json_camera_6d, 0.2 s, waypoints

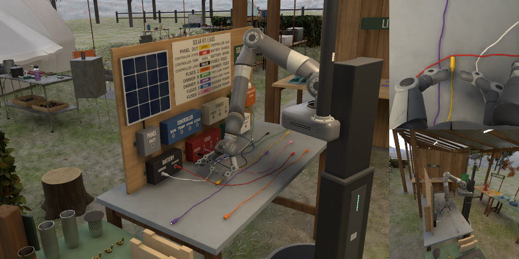R 124 220 1787, -27 96 3, -84 -25 49, 20, tips 0 -23 158, 30 124 157, 0 21 160, -30 125 156. Base. Camera 851, -4 -94 -33
{"arm": {"position": [0.124, 0.220, 1.787], "rotation": [-0.479, -0.110, -0.871, -0.836, -0.245, 0.491], "gripper": 0.020, "thumb": [0.000, -0.023, 0.158], "index": [0.030, 0.124, 0.157], "middle": [0.000, 0.021, 0.160], "ring": [-0.030, 0.125, 0.156]}, "base": [0.000, 0.000, 0.000]}

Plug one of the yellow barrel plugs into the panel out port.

{"arm": {"position": [0.122, 0.228, 1.788], "rotation": [-0.427, -0.107, -0.898, -0.867, -0.234, 0.440], "gripper": 0.021, "thumb": [0.000, -0.024, 0.158], "index": [0.030, 0.124, 0.157], "middle": [0.000, 0.021, 0.160], "ring": [-0.030, 0.125, 0.156]}, "base": [0.000, 0.000, 0.000]}
